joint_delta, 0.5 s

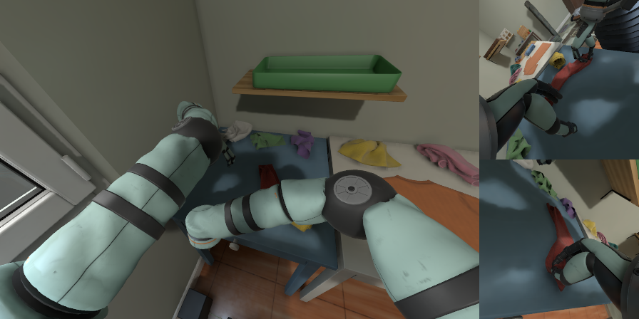R joints 112 -3 -102 80 -153 117 -77, 449 121 753, 12 -8 -99, 85 -52 14, 0, tips 14 37 101, 18 49 103, 3 51 102. L joints 115 9 130 61 49 129 -7, 609 250 843, 0 0 -100, 15 99 0, 52, tips 13 -7 105, 18 -72 106, 3 -72 105. Torso joints 145. Base. Head 17 29. Camera 217 28 1259, 68 26 -68, 29 -96 -8

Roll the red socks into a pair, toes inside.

R507486483493494508506499t502520490i499485494m501493498 L500500500500500500500501t500500500i500500500m500500500 B500500500
